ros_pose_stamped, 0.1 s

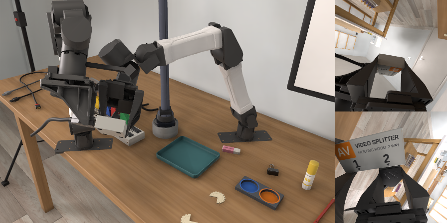R 382 -211 293, 61 -12 -78, 79 3 61, 46. L 322 -163 225, 93 -20 -31, 14 97 -19, 60. Camera 925 -101 618, -86 10 -49, 11 99 1
right_pose: {position: {x: 0.3822, y: -0.2111, z: 0.2931}, orientation: {x: 0.672, y: 0.663, z: 0.187, w: 0.271}}
right_gripper: {position: 0.0464}
left_pose: {position: {x: 0.3218, y: -0.1634, z: 0.2253}, orientation: {x: 0.002, y: 0.809, z: -0.119, w: 0.575}}
left_gripper: {position: 0.0597}

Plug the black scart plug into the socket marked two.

right_pose: {position: {x: 0.3841, y: -0.2094, z: 0.2936}, orientation: {x: 0.663, y: 0.672, z: 0.185, w: 0.271}}
right_gripper: {position: 0.0364}
left_pose: {position: {x: 0.3228, y: -0.1629, z: 0.2256}, orientation: {x: 0.001, y: 0.809, z: -0.119, w: 0.576}}
left_gripper: {position: 0.0497}
